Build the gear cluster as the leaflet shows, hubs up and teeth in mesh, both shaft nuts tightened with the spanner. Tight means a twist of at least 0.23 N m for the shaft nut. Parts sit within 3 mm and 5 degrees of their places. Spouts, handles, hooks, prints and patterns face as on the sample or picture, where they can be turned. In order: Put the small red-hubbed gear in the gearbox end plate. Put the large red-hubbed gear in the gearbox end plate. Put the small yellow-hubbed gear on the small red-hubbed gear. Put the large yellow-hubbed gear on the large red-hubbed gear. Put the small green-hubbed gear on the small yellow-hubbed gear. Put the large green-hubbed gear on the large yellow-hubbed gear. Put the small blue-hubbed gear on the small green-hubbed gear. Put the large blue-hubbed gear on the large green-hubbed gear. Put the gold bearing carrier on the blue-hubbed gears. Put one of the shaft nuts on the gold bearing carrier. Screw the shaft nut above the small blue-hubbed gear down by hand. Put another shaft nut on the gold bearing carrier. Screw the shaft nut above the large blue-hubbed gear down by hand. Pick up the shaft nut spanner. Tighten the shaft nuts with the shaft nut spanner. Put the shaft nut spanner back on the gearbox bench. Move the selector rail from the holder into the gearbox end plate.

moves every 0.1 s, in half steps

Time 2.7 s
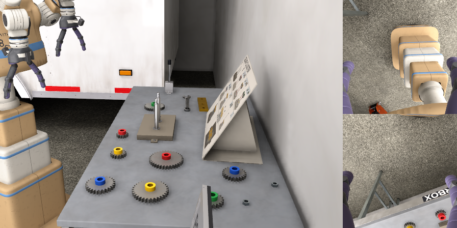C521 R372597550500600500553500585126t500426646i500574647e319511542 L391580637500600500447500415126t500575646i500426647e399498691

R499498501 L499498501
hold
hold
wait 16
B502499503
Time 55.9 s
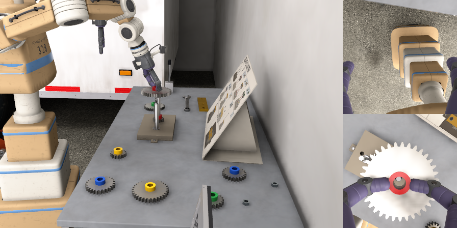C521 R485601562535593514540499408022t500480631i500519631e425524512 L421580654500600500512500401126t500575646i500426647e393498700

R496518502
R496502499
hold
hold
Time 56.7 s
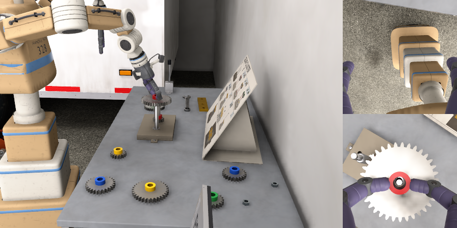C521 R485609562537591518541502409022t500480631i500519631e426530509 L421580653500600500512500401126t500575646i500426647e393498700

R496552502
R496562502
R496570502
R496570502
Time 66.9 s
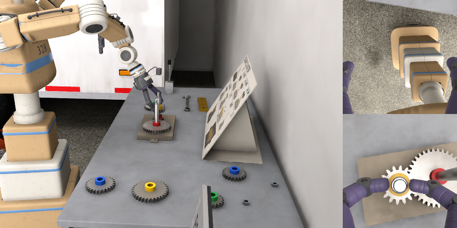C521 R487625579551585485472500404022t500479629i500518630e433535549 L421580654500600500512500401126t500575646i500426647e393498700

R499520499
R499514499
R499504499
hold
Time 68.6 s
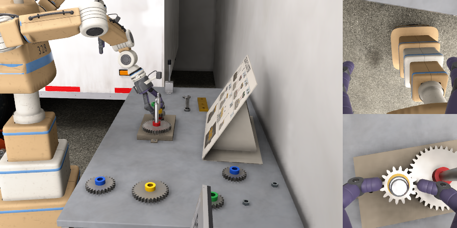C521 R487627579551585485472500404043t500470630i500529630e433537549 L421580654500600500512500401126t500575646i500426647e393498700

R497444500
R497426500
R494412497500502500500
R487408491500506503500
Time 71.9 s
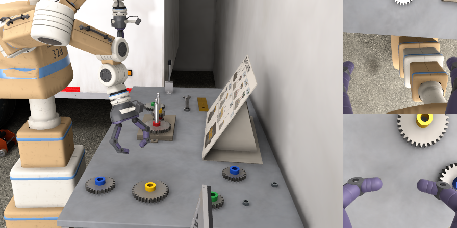C521 R473625487527593474429501430043t500470630i500529630e426531473 L448580632500600500503500400126t500575646i500426647e421498683

B541468476
B539469477
B534473480
B530476482
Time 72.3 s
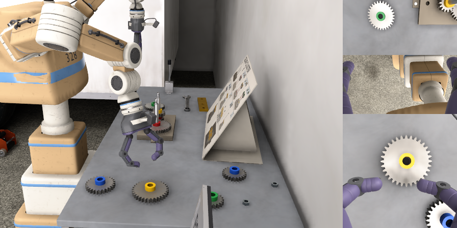C521 R482625468525593472424501435043t500470630i500529630e434531457 L466580614500600500496500400126t500575646i500426647e444498667

B523482487
B515489491
B507495496
hold
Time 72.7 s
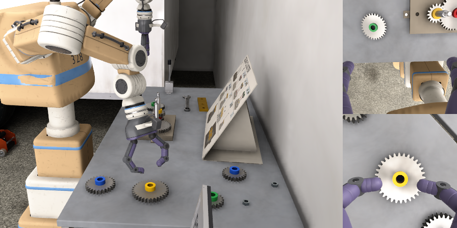C521 R485625462524593471423501436043t500470630i500529630e437531450 L472580608500600500494500400126t500575646i500426647e453498660

hold
hold
hold
hold
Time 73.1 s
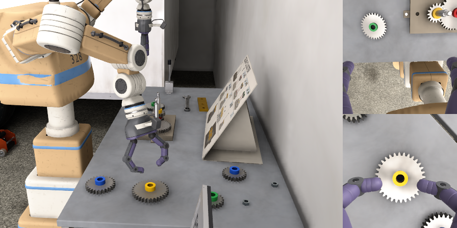C521 R485625462524593471423501436043t500470630i500529630e437531450 L472580608500600500494500400126t500575646i500426647e453498660

hold
hold
R499508501e506516500
R497522500500502500500e507528498
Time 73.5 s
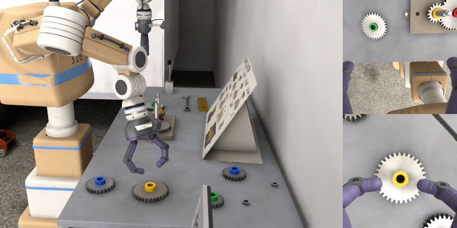C521 R485627462524593471423500436043t500470630i500529630e437532450 L472580609500600500494500400126t500575646i500426647e453498660

R497534500e511536500
R497538500e514538502
R499530501e511532502
R497522503500500500500e507526501
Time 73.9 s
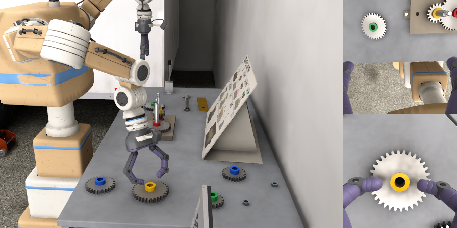C521 R485635462523593471422500437043t500470630i500529630e439539449 L472580608500600500494500400126t500575646i500426647e453498660

R497510503
hold
hold
hold
R499508501t500506500i500495500
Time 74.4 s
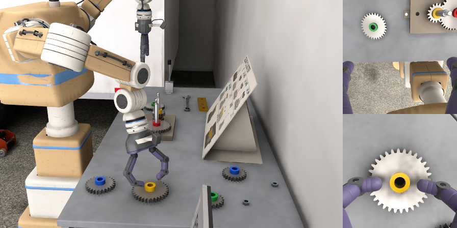C521 R484636462523593471422500437043t500470630i500529630e439541449 L472580608500600500494500400126t500575646i500426647e453498660

R496520502
R496522502499502499500t500505500i500495500
R496516502t500503500i500495500
R497508503i500495500
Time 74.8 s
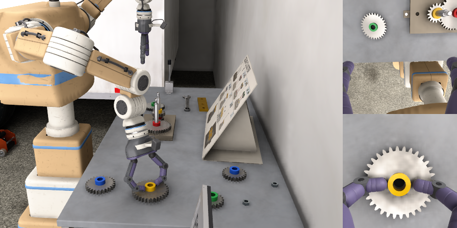C521 R484640462523593470422500438031t500476630i500524630e440543450 L472580608500600500494500400126t500575646i500426647e453498660

Rt500497500i500495500
Ri500496501
Ri500496501
Ri500496501
Ri500495501
hold
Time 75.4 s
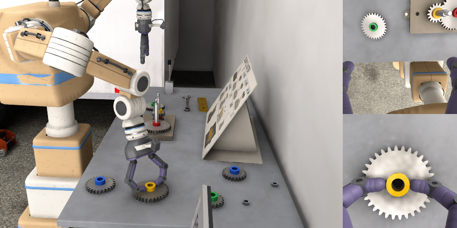C521 R484640461523593470422500438028t500474629i500519631e440543450 L472580608500600500494500400126t500575646i500426647e453498660

Rt500502500i500499500
Rt500507498i500492496
Rt500512496i500484492
Rt500514494i500479488
Ri500480489
Rt500513495i500479489
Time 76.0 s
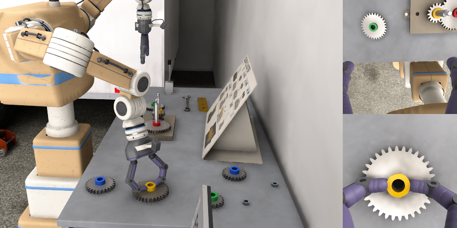C521 R484641462524593471422500438023t500478629i500518629e440543450 L472580608500600500494500400126t500575646i500426647e453498660

hold
Rt500513494
R499496501
hold
R499494501
R499492501t500510496i500484492
R499490501t500506498i500489495
R497488503t500507497i500488494
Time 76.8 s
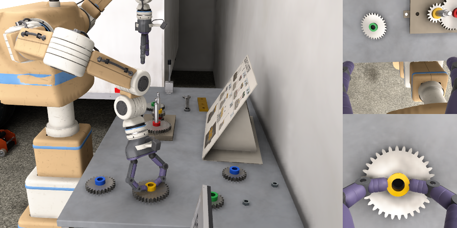C521 R484640462523593470422500438023t500478630i500517630e440543450 L472580608500600500494500400126t500575646i500426647e453498660

R497486503t500509495i500486492
R497486503t500510494i500484490
R499486504t500512493i500482489
R499484504t500513493i500480488
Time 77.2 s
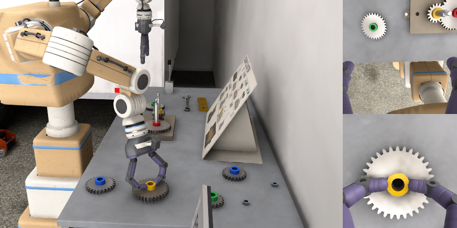C521 R484639462524593470422500438022t500478630i500517630e440542450 L472580608500600500494500400126t500575646i500426647e453498660

R499482501t500514492i500479487
R497478503t500516492i500477487
R497482503
hold
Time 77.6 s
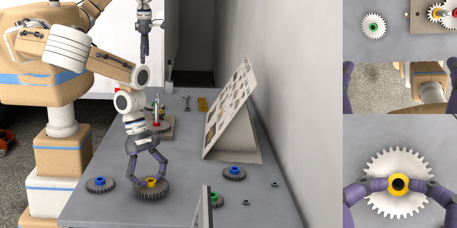C521 R484636462524593471422500438022t500478630i500517631e439541449 L472580608500600500494500400126t500575646i500426647e453498660

hold
hold
hold
R496474510500494500500
R498456523500488500500
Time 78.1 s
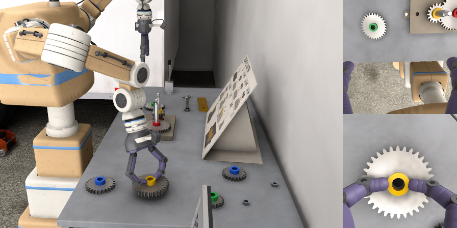C521 R484634463524593471423500436022t500478631i500517632e439541449 L472580608500600500494500400126t500575646i500426647e453498660

R500442550500478500500
R500440576500468500500
R499442595500460500500
R500446602500458500500e533456544
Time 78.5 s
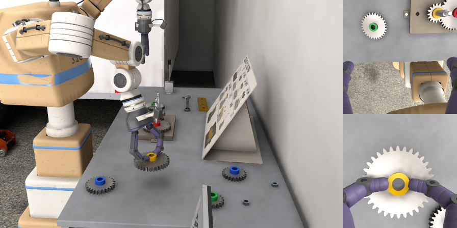C521 R484623479531593478441500419022t500478631i500517632e441534453 L472580609500600500494500400126t500575646i500426647e453498660

R499452603500458500500e534452551
R499454603500460500500e533458553
R499456603500460500500e531466554
R499456606501458501500e527468556
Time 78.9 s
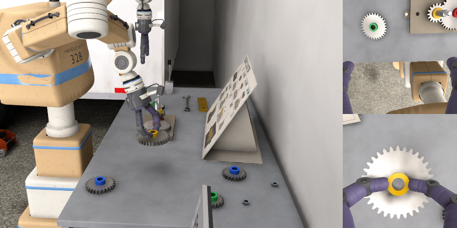C521 R485615500536592487467500406022t500478631i500517632e448525464 L472580608500600500494500400126t500575646i500426647e453498660

R498458605501458501500e523468557
R499458606500460500500
R499460603500460500500
R500462605501458501500
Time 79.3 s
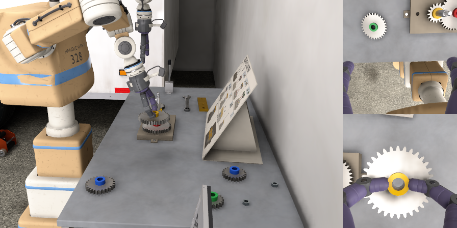C521 R485608520538593496493499400022t500478631i500517632e453519476 L472580609500600500494500400126t500575646i500426647e453498660

R500462605501458501500
R499462606501460499500
R499464606501460499500
R498468605500460500500e510488559
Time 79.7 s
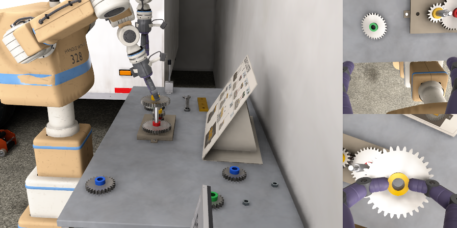C521 R486601545536593509526499404022t500478631i500517632e456515489 L472580609500600500494500400126t500575646i500426647e453498660

R498478602500460500500e510494559
R499492589503464500500e512506552
R499506562503474500500e515522531
R498516531501486499500
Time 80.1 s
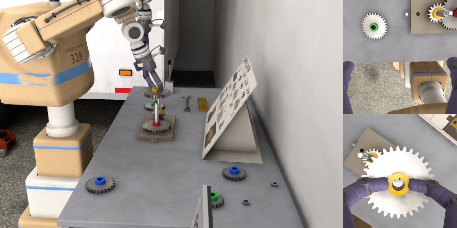C521 R486602562533593517547499412022t500478631i500517632e459516500 L472580609500600500494500400126t500575646i500426647e453498660

R496512507
R499500499
R497494497501500501500
R497494497
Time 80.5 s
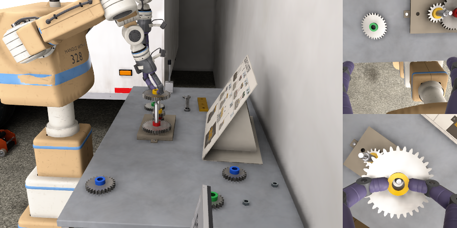C521 R486603562533593518548500412022t500478631i500517632e460518500 L472580609500600500494500400126t500575646i500426647e453498660

hold
hold
hold
R497496497
hold
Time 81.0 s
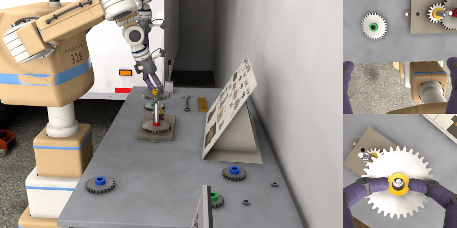C521 R486603562533593518548500412022t500478631i500517632e460518500 L472580609500600500494500400126t500575646i500426647e453498660

hold
R497494497
hold
hold
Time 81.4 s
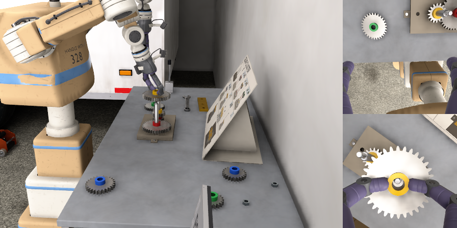C521 R486603562533593518548500412022t500478631i500517632e460519500 L472580609500600500494500400126t500575646i500426647e453498660

R494508500499500499500
R494526500498500496500
R496538499498500496500
R497544497
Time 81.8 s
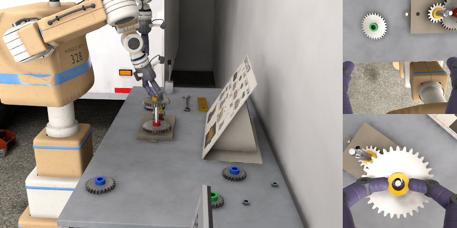C521 R486610562535592517548498412022t500478631i500517632e462522501 L472580609500600500494500400126t500575646i500426647e453498660

R497552497
R497562497
R497550497
R497532497
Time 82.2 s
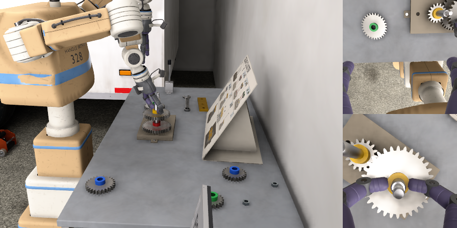C521 R486622562535592517548498412022t500478631i500517632e465531503 L472580609500600500494500400126t500575646i500426647e453498660

R496510499
hold
hold
R497502497500496500500
R497512497500494500500
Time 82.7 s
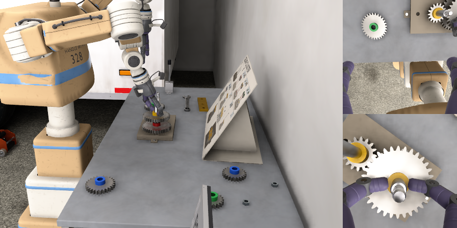C521 R486624562535592517549498413022t500478631i500517632e465533503 L472580609500600500494500400126t500575646i500426647e453498660

R497518497
R497516497500498500500
R497508497
hold
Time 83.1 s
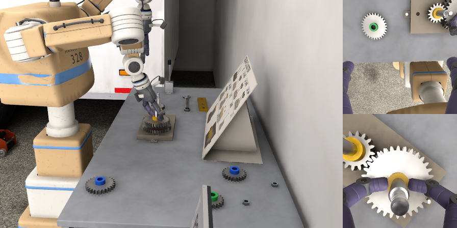C521 R486628562534592518551498414022t500478631i500517632e466536503 L472580609500600500494500400126t500575646i500426647e453498660

hold
R497500497t500508496i500487494
Rt500500501i500499500
Rt500498500i500502500
Rt500496500i500504500
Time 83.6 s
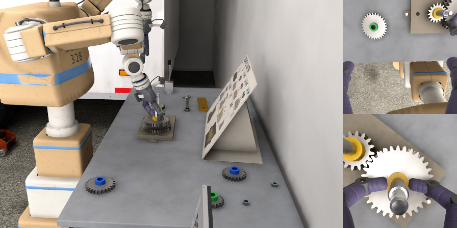C521 R486628562534592518551498414025t500477631i500518632e466536503 L472580609500600500494500400126t500575646i500426647e453498660

Rt500491499i500512499
Rt500488501i500513499
Rt500489501i500508499
Rt500493500
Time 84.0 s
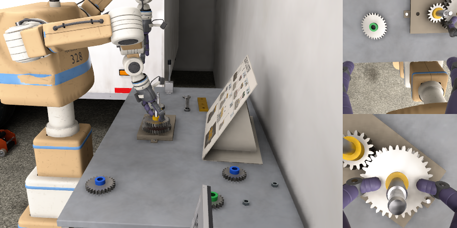C521 R486628561534592518551498414046t500467630i500530631e466536503 L472580609500600500494500400126t500575646i500426647e453498660

hold
hold
R499488501t500500501
R499468501t500501500
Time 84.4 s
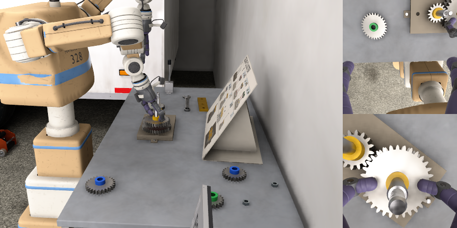C521 R486628561534592518551498414050t500463630i500530631e466536503 L472580609500600500494500400126t500575646i500426647e453498660

R497444500t500505500
R497424500t500506500
R500412494500504500500t500505500
R504410481501510499500e475436482
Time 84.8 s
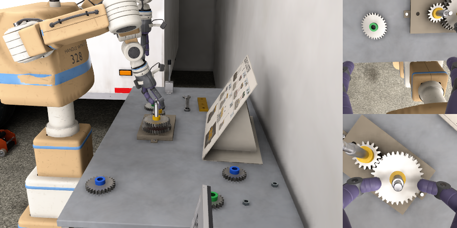C521 R486614561534592518550498413044t500469630i500530631e463526501 L472580609500600500494500400126t500575646i500426647e453498660

R511424459501518499500
R523448431501526496500
R531470408501530496500
R534486400501530496500
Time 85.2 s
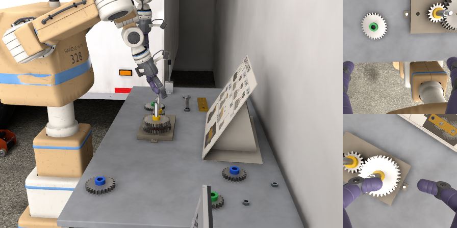C521 R491602548539591513535498406043t500470630i500530631e458518490 L472580609500600500494500400126t500575646i500426647e453498660

R534496400501530496500
R535504398501530496500
R535508401500530497500
R534510403500530497500
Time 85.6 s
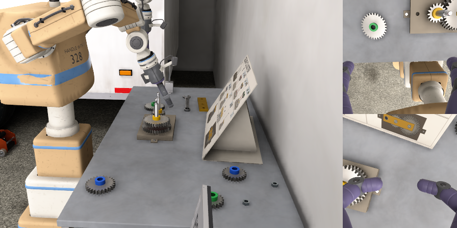C521 R498603527543590505514499401043t500470630i500530631e454521476 L472580609500600500494500400126t500575646i500426647e453498660

R534512403500532494500
R532516401500532494500e482518458
R534516403498530496500
R534516406498530496500
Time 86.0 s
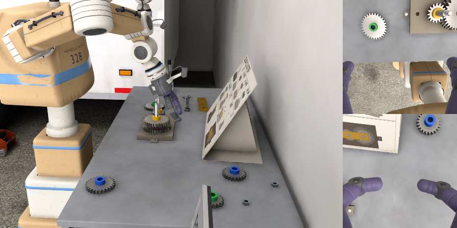C521 R506606506546589495491499400043t500470630i500530631e450524466 L472580609500600500494500400126t500575646i500426647e453498660

R532518407498530496500
R532520404498530496500
R532522404500530494500
R532524407500530494500
